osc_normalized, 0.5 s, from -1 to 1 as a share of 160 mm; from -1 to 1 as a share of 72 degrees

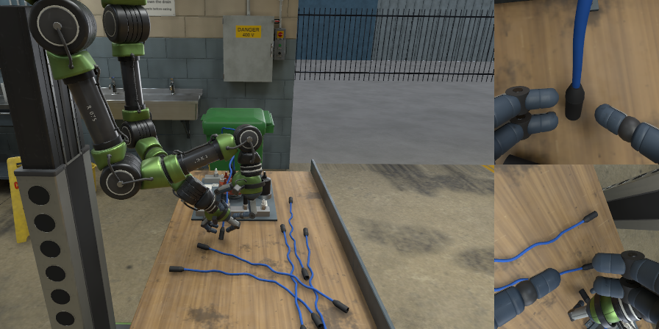R 435 -145 224, -50 5 -87, -81 34 48, 26, tips 0 -22 130, 12 21 130, -12 21 131. L 401 68 37, 9 44 -89, 98 -21 0, 30, tips 0 24 129, 12 -23 130, -12 -23 130. Base. Camera 492 -1095 750, 0 93 -36, 100 1 1

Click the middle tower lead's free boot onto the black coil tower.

[0.000, 0.000, 0.000, 0.000, 0.000, 0.000, 0.59, 0.000, 0.000, 0.000, 0.000, 0.000, 0.000, 0.000, 0.000, 0.000, 0.007, 0.037, -0.072, -0.002, 0.001, 0.003, 0.53, 0.000, 0.000, 0.000, 0.000, 0.000, 0.000, 0.000, 0.000, 0.000, 0.000, 0.000, 0.000]
